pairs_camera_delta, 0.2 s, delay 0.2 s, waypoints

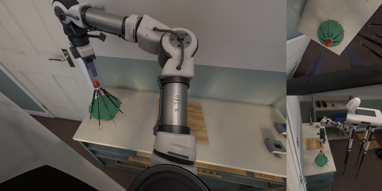R -236 -116 537, 0 68 73, 61 58 -54, 60. Base. Head 30 47. Camera 709, 0 -68 -73

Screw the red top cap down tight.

position x=+6 y=-4 z=-19 rotation rx=-0.1 ry=-0.2 rz=-0.2 | base forward=+0 left=+0 turn_left=+0.0 | head pan=+0.3 tilt=-0.2
